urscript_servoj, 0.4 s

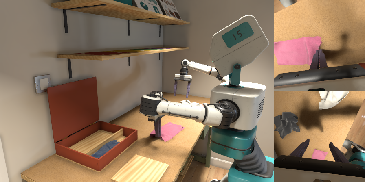R joints 107 50 -90 74 111 -101 -72, 515 -304 171, -4 24 -97, -99 -16 0, 89. L joints 102 40 -104 108 99 -75 66, 439 135 24, 2 -12 -99, -2 99 -12, 3. Torso joints 254. Base. Camera -179 1092 596, 62 -75 -25, -77 -63 -1
servoj([1.8647, 0.8809, -1.5715, 1.2894, 1.9340, -1.7669, -1.2528]) # right
rq_move(78) # right
servoj([1.7790, 0.7052, -1.8190, 1.8775, 1.7240, -1.3050, 1.1556]) # left
rq_move(249) # left
set_torso([0.254])
set_base([0.000, 0.000, 0.0000])

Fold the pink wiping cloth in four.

servoj([1.7786, 0.6973, -1.8227, 1.8721, 1.7245, -1.3132, 1.1580]) # left
rq_move(219) # left
set_base([0.000, 0.000, 0.0003])
